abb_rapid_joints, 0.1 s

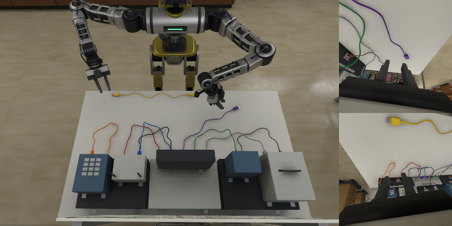R joints 88 109 -90 133 87 -52 4, 359 -370 975, 56 20 -80, -35 94 0, 33. L joints 94 41 -107 116 68 -106 148, 415 253 917, 16 55 -82, -96 28 0, 33. Torso joints 395. Base. Camera 934 -17 1864, -44 -1 -90, -1 100 -1
T_ROB_R: MoveAbsJ [87.9,109.4,-89.6,133.0,86.7,-51.8,4.2], vmax, fine, tool0;
T_ROB_R: g_MoveTo 32.9;
T_ROB_L: MoveAbsJ [93.9,40.9,-106.7,115.5,68.1,-106.0,148.1], vmax, fine, tool0;
T_ROB_L: g_MoveTo 32.9;
Set_torso [394.7];
Set_base [0.0,0.0,0.0];

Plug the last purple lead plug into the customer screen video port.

T_ROB_R: MoveAbsJ [88.5,109.4,-89.4,133.0,87.0,-52.5,4.2], vmax, fine, tool0;
T_ROB_L: MoveAbsJ [93.2,46.5,-107.6,111.3,71.4,-106.8,154.5], vmax, fine, tool0;
Set_torso [392.0];
Set_base [0.1,0.0,0.0];
